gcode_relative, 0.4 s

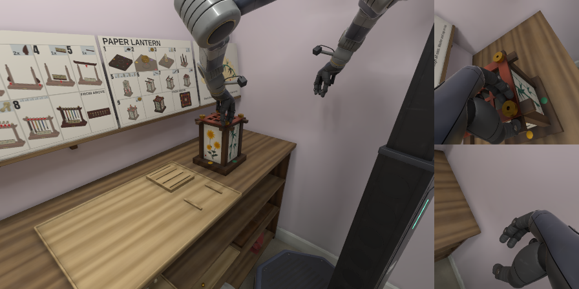R 302 -198 328, 0 0 -100, 83 -56 0, 34, tips 15 23 125, 24 71 126, 6 71 125, -10 40 67, -21 39 60. L 409 223 231, 0 1 -100, -52 85 1, 34, tips 15 -22 124, 23 -71 125, 7 -71 125, -10 -41 66, -21 -39 59. Base. Camera -256 693 498, 76 -49 -41, -53 -85 3

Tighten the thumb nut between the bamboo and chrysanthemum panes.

T1 G91 G1 X0.0 Y0.0 Z0.0 A0.0 B0.0 C0.0 S33.8
T2 G91 G1 X0.0 Y-0.8 Z0.3 A-0.1 B0.0 C27.9 S34.3
T2 M100 (ring) 0.0 0.9 1.3
